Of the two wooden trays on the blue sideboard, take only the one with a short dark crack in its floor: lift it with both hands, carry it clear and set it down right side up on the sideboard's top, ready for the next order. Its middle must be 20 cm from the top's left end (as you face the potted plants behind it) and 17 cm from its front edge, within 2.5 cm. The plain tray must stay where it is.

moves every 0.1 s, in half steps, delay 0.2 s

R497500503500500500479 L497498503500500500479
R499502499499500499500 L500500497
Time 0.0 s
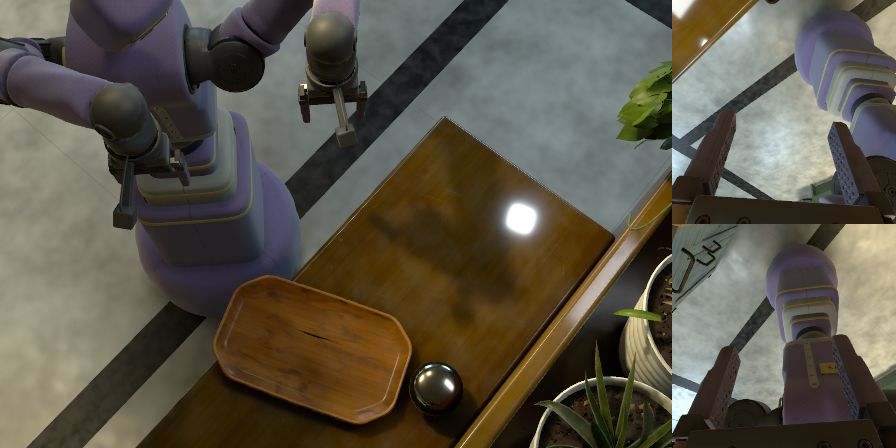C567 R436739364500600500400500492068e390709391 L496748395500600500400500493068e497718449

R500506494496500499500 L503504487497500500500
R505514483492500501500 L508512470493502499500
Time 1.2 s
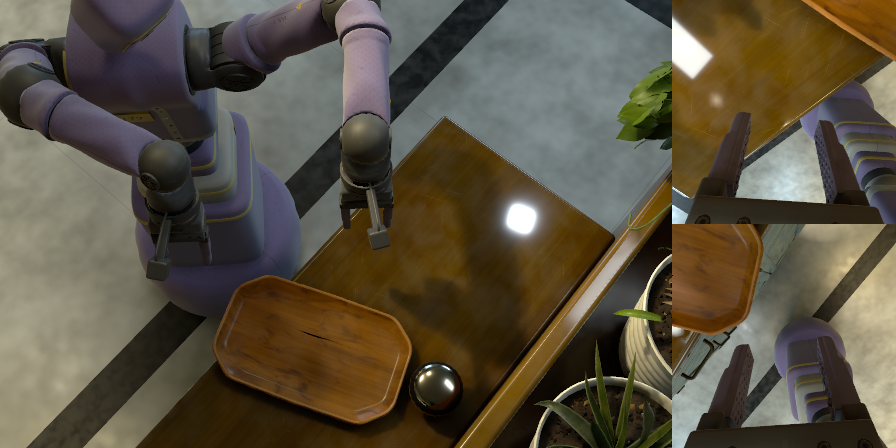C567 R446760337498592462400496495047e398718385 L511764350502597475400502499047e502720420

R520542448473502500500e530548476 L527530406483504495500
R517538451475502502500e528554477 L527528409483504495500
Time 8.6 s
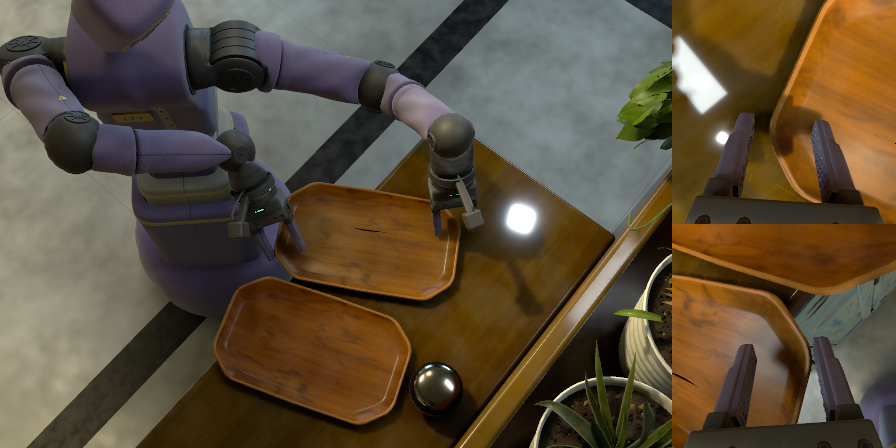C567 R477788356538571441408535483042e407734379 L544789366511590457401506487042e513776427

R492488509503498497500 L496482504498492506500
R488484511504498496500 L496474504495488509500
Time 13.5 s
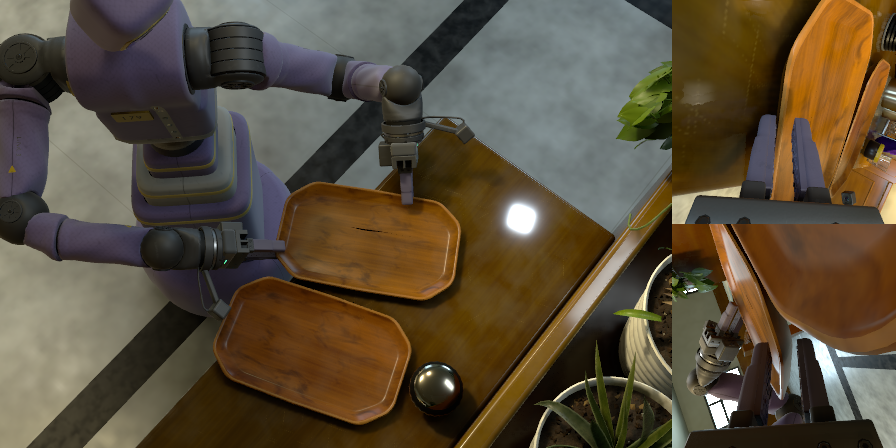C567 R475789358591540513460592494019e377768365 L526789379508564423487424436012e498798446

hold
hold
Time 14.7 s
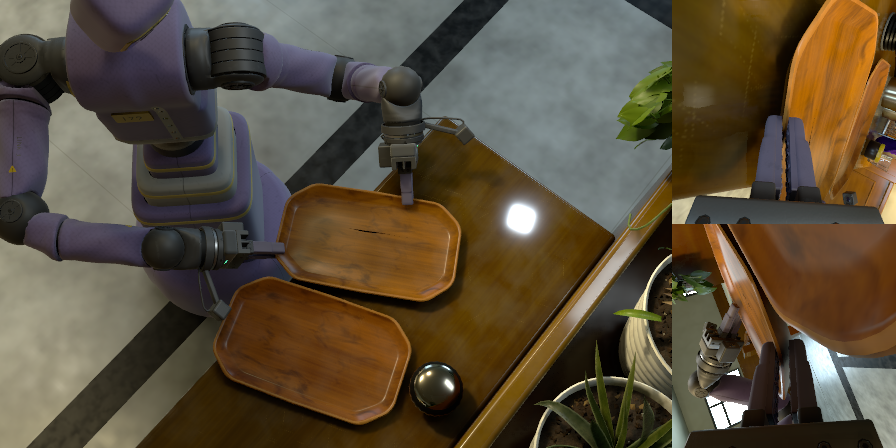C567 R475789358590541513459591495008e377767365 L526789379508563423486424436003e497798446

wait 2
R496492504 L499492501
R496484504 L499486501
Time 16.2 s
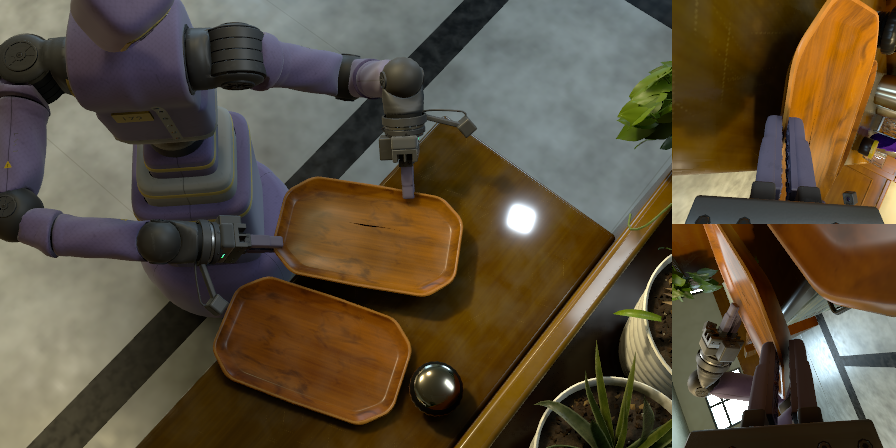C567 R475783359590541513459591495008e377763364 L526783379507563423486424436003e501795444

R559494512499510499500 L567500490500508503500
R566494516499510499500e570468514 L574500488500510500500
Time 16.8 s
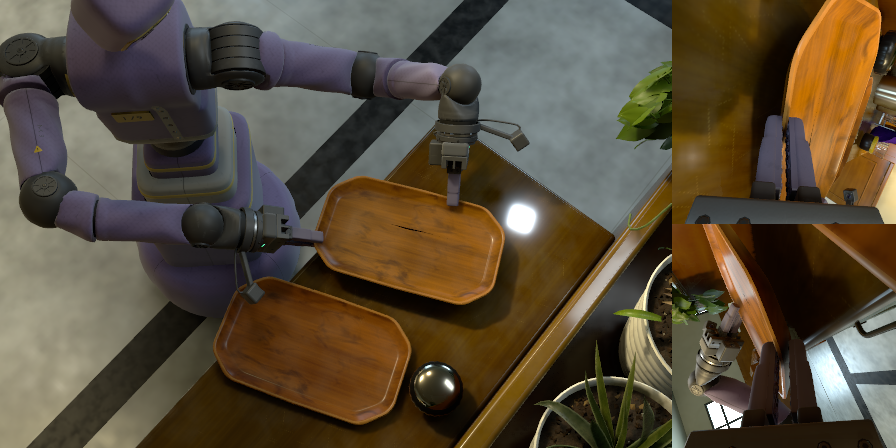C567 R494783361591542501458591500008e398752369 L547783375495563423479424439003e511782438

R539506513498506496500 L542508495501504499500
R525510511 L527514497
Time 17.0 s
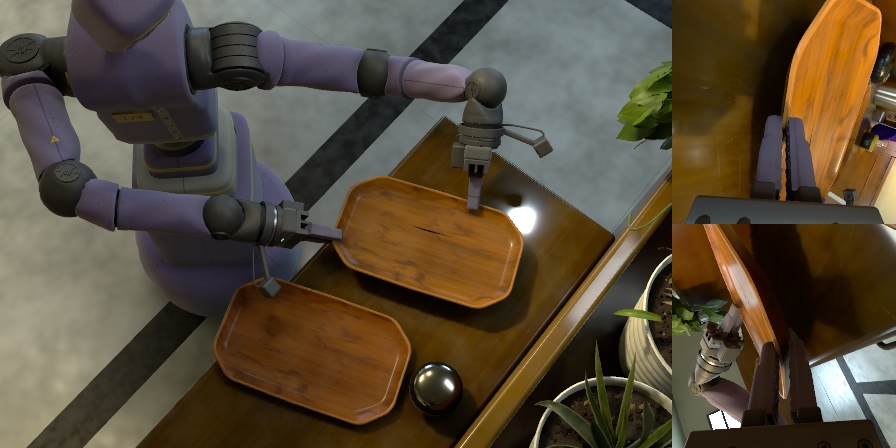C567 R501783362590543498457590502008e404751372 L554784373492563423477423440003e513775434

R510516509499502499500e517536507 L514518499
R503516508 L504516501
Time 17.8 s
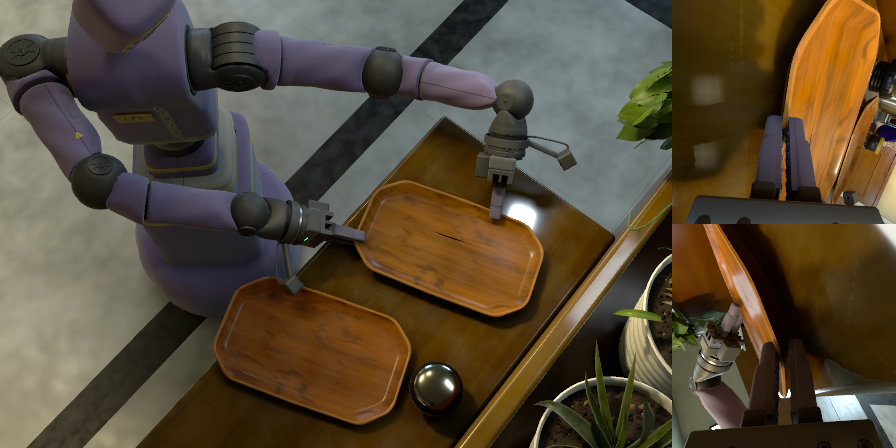C567 R507788363590543495457590503008e409755374 L561789372491563423475423441003e515772432

hold
hold
hold
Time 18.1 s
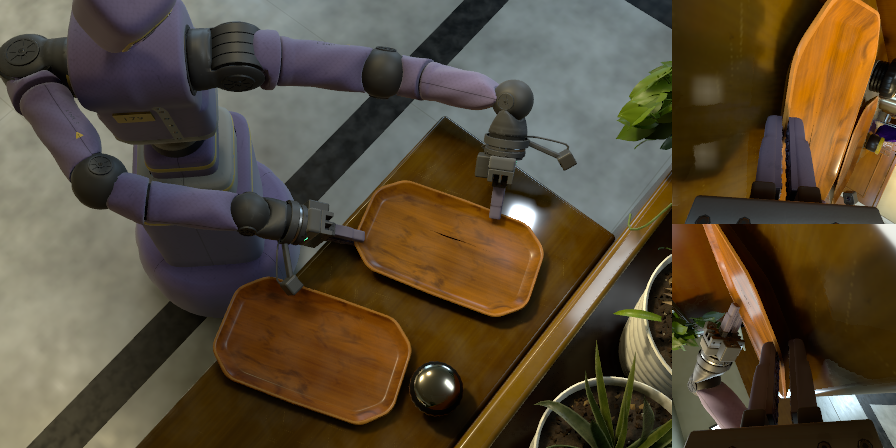C567 R507788363590544495457590504008e409755374 L561789372491563423475423441003e515772432

R495496506497500497510 L495498503501498501510
R495496506497500497506 L495498503501498501507
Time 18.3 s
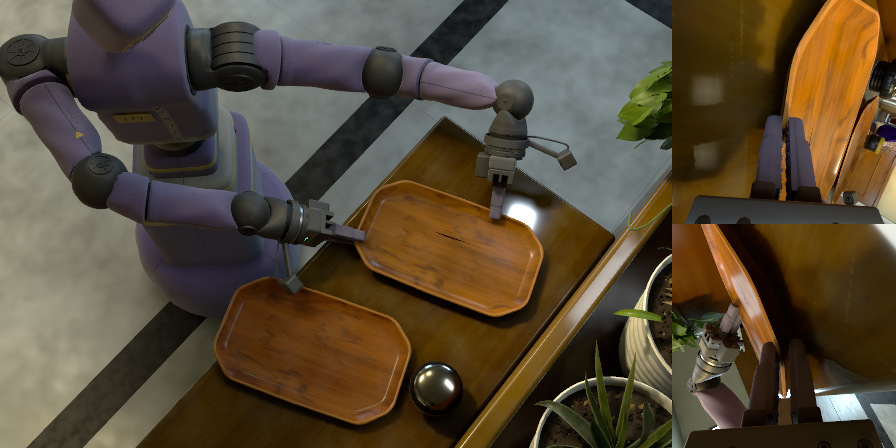C567 R507788363590544495456590504008e409755374 L561789372491563423475423441003e515772432

hold
hold
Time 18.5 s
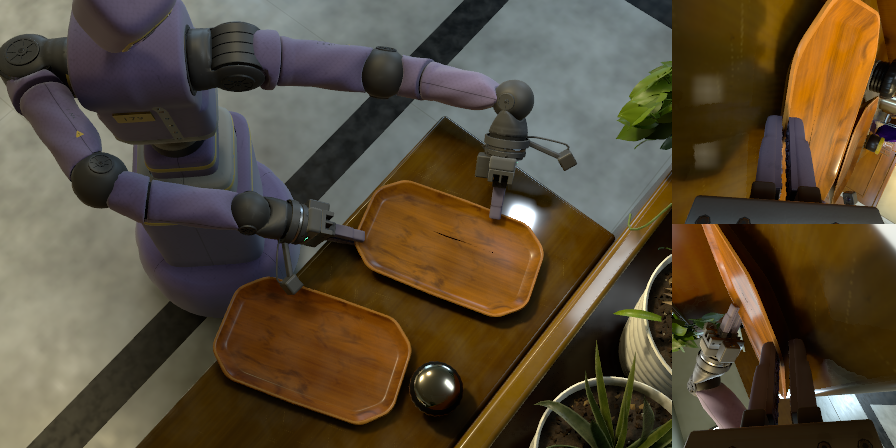C567 R507788363590543494457590503017e409755374 L561789372491563423476423440004e515771431

hold
R489496506 L494498510
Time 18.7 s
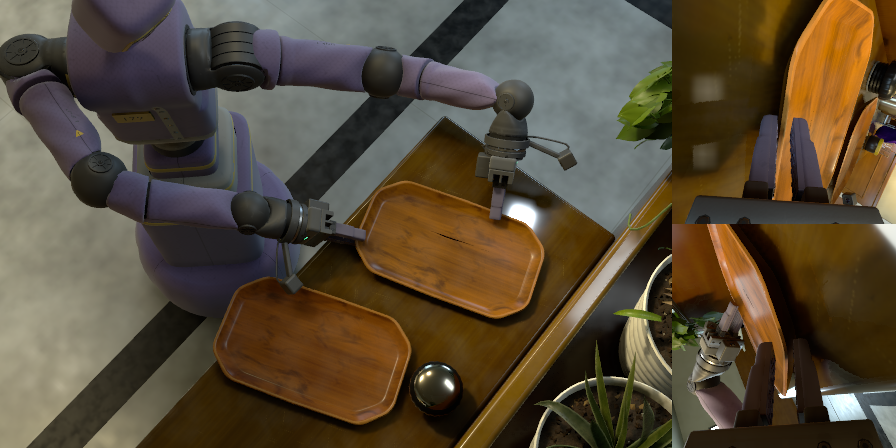C567 R506788363590543494457590503014e409755374 L561789372491563423476423440010e515771431

R482492505500498497504 L494492516500500500504
R472486507e476502484 L494482524
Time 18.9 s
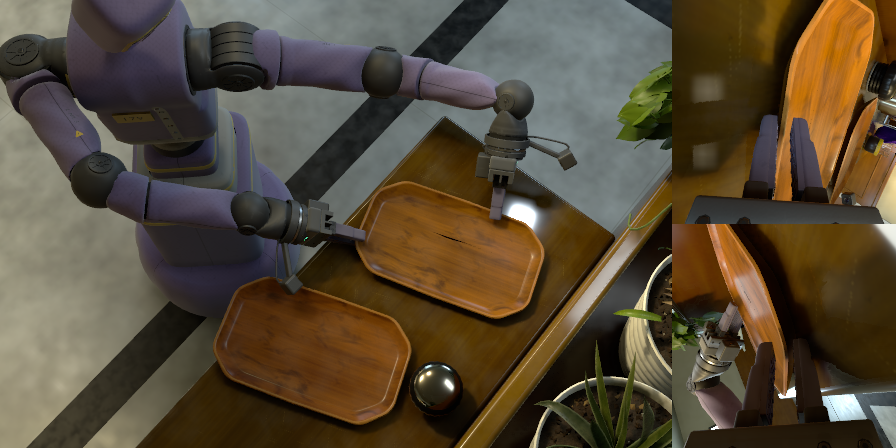C567 R506788363590543495457590503014e409754374 L561789373491563423476423440010e515771432

R462478509499500499523e469494481 L493474529501500499525
R454460510499500499500e459480480 L485460526
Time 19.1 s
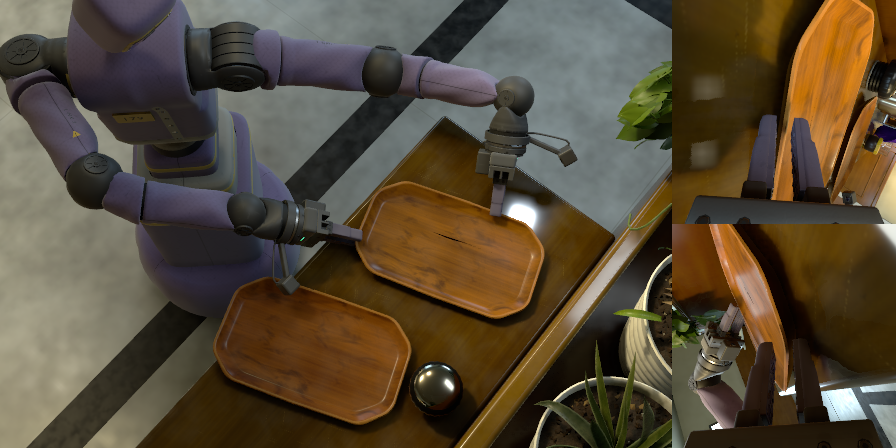C567 R504787363591542495458591503018e406754372 L561787375491563423476423440014e515771432

R448442510500500500537 L474446523500500500540
R454432510 L470440516
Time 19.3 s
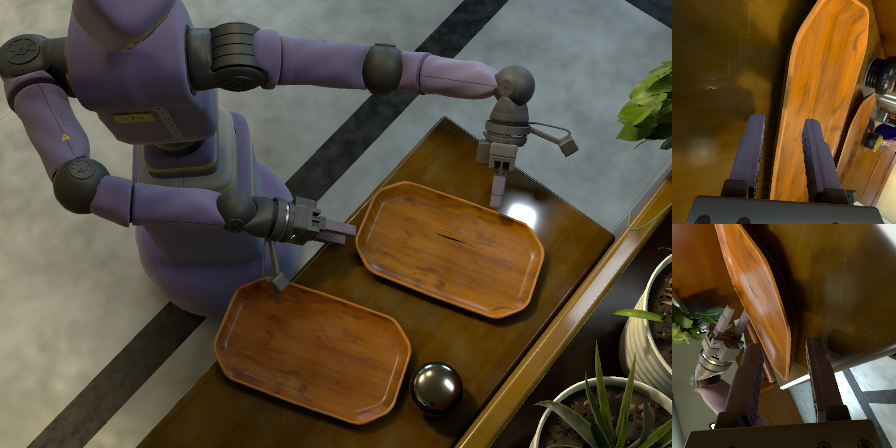C567 R499783363591541495459591502037e401751370 L560783378491563423476424440036e515771434

R462428509 L469442508
R474442509 L475454504
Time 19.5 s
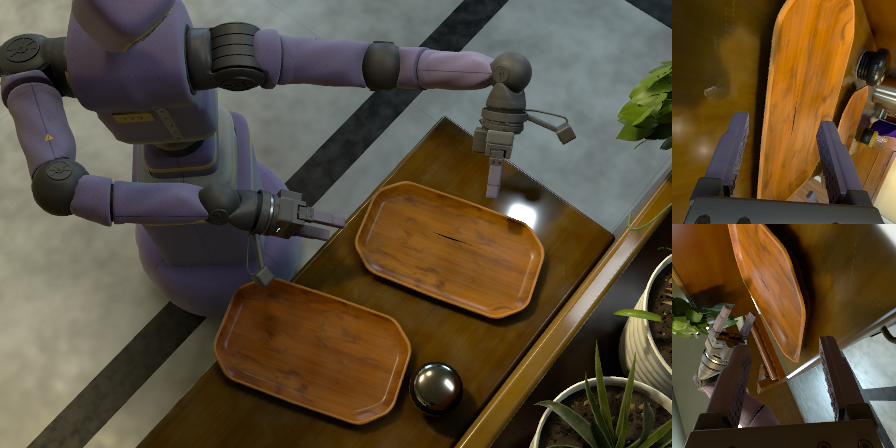C567 R494775363591542495458591502065e395746369 L557777379491563423476424440064e514771435

R485462508 L483470504
R492480506 L490486502
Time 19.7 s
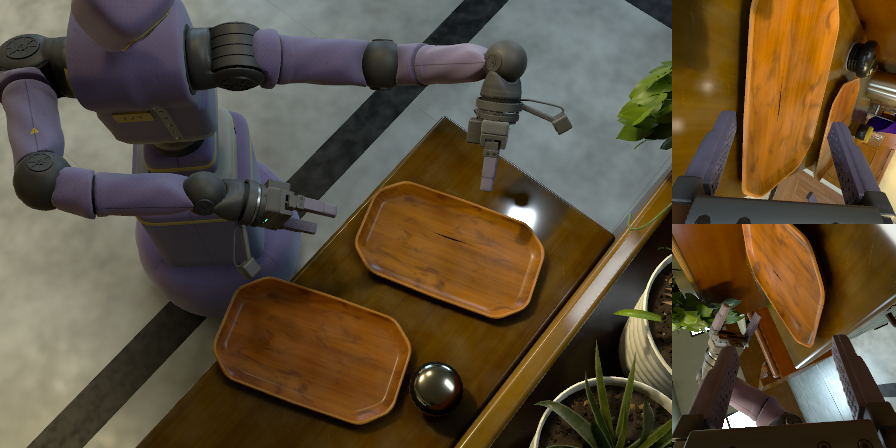C567 R492768364591542495458591502068e392742369 L555772380491564423476424440068e515771435

hold
L497498503
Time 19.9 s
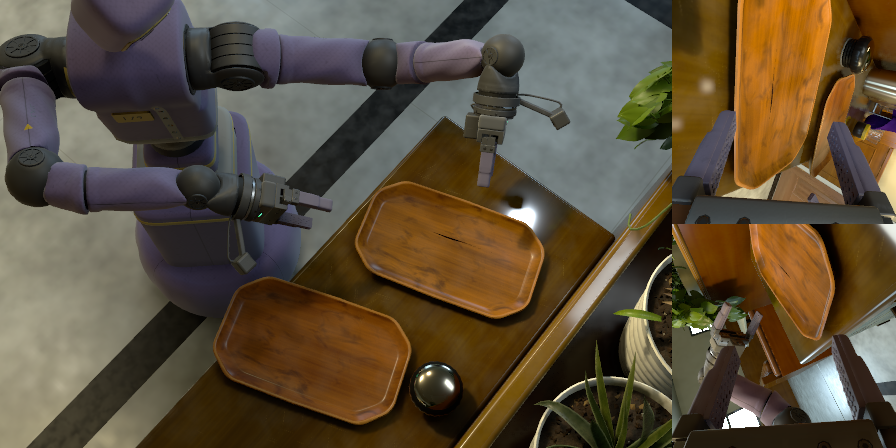C567 R491766364591542495458591502068e392740369 L554770380491563423476424440068e515770435

hold
hold
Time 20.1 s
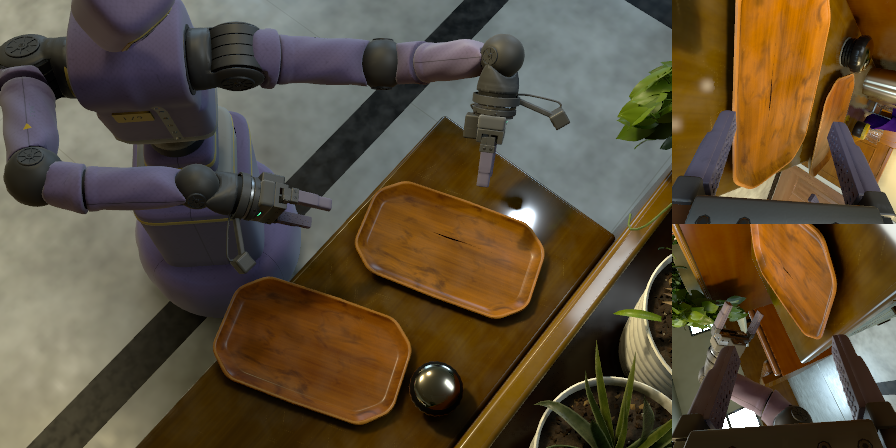C567 R491766364591542495458591502068e392740369 L554770380491563423476424440068e515770435

hold
R496500504
L496498502
hold
R497500503
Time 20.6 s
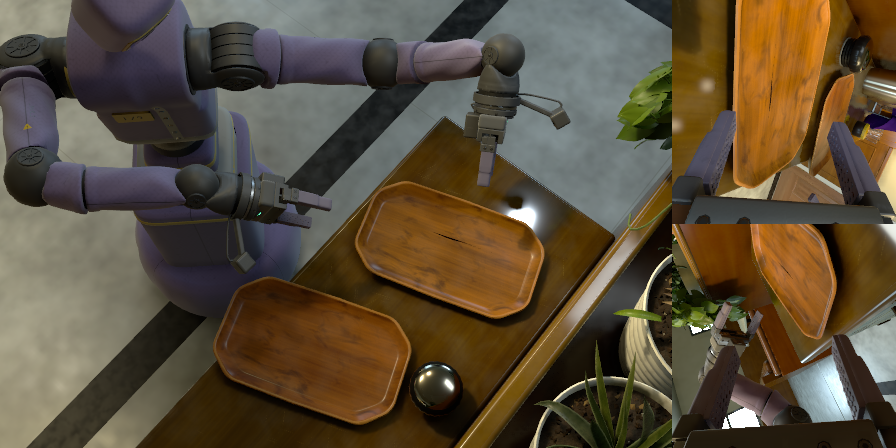C567 R491766364591542495458591502068e391740369 L554770380491563423476424440068e515770435

hold
R496500504
hold
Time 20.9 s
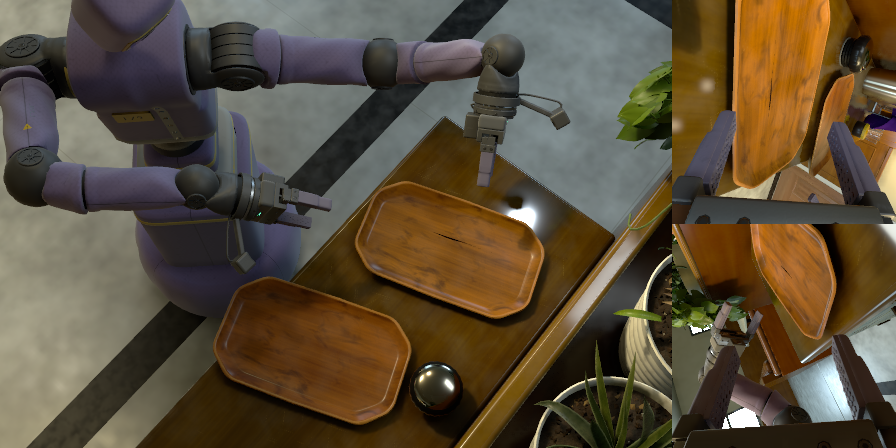C567 R491766364591542495458591502068e392741369 L554770380491563423476424440068e515770435

hold
hold
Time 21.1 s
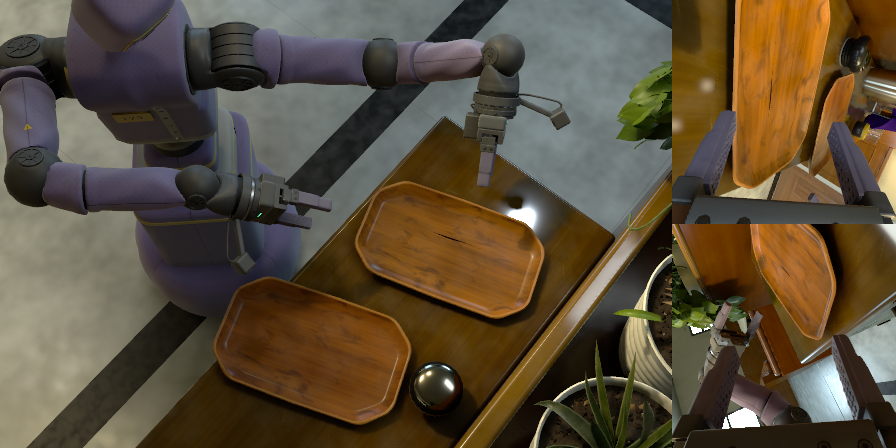C567 R491766364591542495458591502068e391741369 L554770380491563423476424440068e515770435

hold
hold
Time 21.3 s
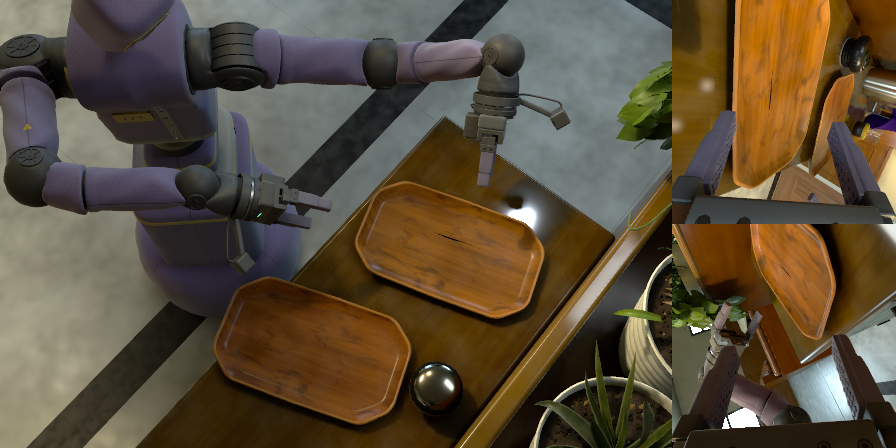C567 R491766364591542495458591502068e391741369 L554770380491563423476424440068e515770435

hold
hold
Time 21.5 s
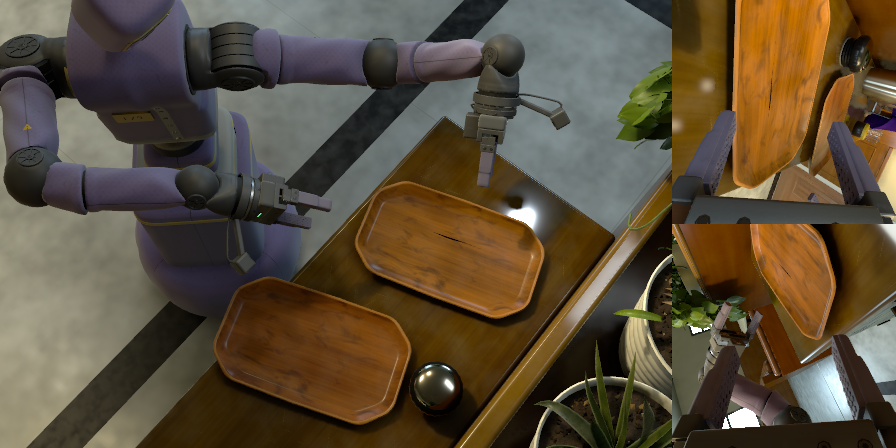C567 R491766364591542495458591502068e391741369 L554770380491563423476424440068e515770435

hold
hold
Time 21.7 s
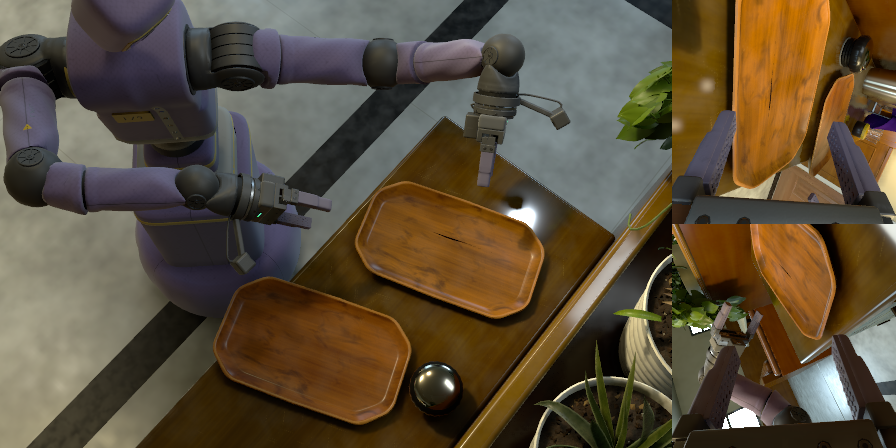C567 R491766364591542495458591502068e391741369 L554770380491563423476424440068e515770435

hold
hold
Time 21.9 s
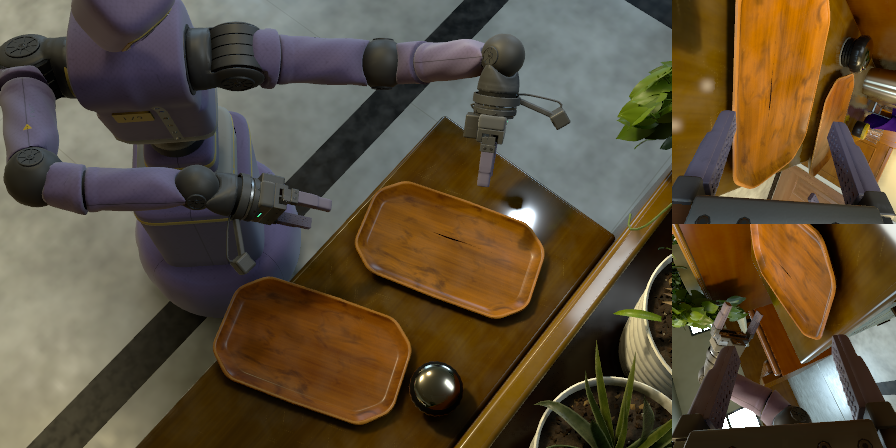C567 R491766364591542495458591502068e391741369 L554770380491563423476424440068e515770435

done
